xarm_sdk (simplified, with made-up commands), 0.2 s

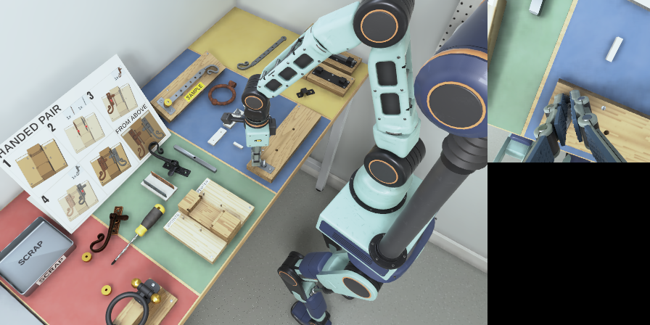R 362 107 43, -1 0 -100, 71 -71 0, 8. Base. Camera -68 633 1045, 37 -41 -83, -74 -67 -1
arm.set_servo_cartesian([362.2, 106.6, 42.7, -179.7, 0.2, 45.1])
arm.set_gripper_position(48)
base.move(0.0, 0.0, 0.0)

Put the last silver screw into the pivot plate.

arm.set_servo_cartesian([363.5, 103.7, 42.7, -180.2, 0.1, 18.6])
arm.set_gripper_position(3)
base.move(0.0, 0.1, 0.0)
